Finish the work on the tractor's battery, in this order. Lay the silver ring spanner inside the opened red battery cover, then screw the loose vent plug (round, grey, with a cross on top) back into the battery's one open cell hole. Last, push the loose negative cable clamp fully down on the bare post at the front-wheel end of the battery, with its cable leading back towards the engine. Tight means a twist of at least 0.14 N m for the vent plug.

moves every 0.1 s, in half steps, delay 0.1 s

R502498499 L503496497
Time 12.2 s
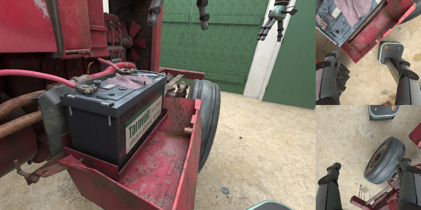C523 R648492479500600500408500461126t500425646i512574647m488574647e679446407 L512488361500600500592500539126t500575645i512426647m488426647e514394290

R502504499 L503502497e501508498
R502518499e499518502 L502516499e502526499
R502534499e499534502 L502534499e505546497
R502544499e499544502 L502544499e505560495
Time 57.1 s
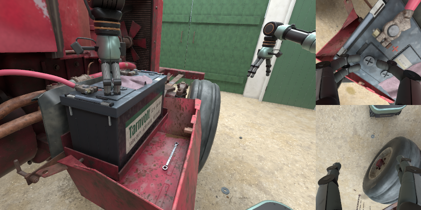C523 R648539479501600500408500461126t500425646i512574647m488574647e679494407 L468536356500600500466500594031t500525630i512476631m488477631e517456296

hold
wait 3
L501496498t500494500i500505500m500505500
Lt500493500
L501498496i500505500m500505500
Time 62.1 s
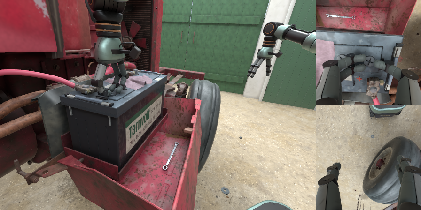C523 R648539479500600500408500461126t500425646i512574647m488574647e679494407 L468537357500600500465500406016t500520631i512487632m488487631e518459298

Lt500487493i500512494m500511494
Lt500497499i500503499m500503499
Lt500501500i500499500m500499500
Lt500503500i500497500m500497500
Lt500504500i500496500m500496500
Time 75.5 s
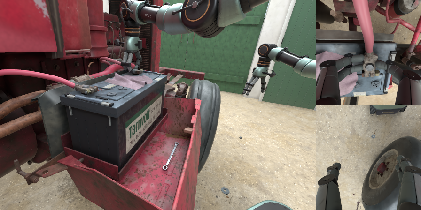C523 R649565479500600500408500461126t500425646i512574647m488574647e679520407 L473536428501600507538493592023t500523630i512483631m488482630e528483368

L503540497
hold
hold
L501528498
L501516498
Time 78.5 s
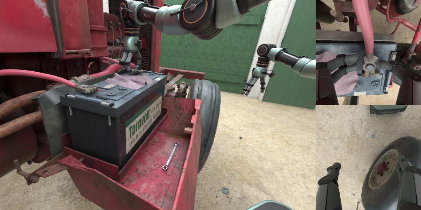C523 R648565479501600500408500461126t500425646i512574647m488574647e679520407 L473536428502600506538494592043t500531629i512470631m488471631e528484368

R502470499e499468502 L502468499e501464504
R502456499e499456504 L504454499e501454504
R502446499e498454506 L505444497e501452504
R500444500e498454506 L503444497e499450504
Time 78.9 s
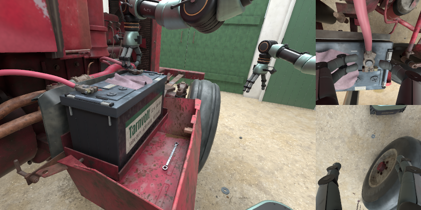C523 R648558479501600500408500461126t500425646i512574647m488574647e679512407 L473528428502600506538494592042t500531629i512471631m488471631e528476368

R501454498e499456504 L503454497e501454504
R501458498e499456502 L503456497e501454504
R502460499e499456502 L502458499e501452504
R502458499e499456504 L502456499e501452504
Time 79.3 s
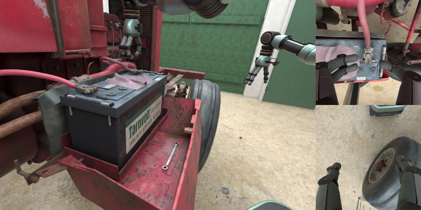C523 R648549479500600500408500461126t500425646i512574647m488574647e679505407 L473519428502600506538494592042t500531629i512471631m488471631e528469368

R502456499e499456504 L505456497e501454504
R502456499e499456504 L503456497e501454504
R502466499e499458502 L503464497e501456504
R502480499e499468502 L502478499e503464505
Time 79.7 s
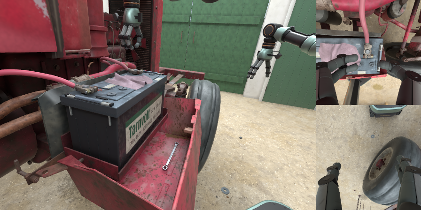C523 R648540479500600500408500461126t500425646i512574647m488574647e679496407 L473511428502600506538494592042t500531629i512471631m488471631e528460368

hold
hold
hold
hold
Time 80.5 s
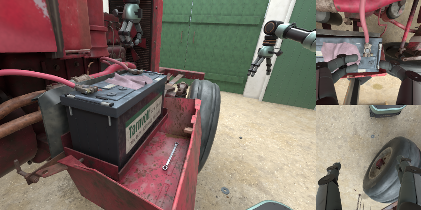C523 R648538479501600500408500461126t500425646i512574647m488574647e679493407 L473508428502600506538494592042t500531629i512471631m488471631e528457368

hold
hold
hold
hold
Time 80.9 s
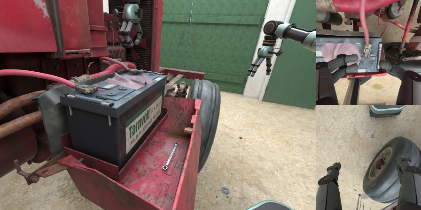C523 R648538479501600500408500461126t500425646i512574647m488574647e679493407 L473508428502600506538494592042t500531629i512471631m488471631e528457368

hold
hold
hold
hold
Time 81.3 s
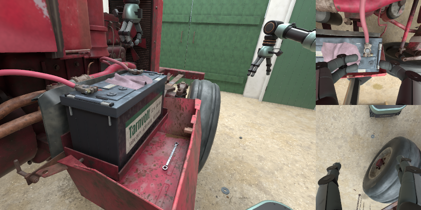C523 R648538479501600500408500461126t500425646i512574647m488574647e679493407 L473508428502600506538494592042t500531629i512471631m488471631e528457368

done
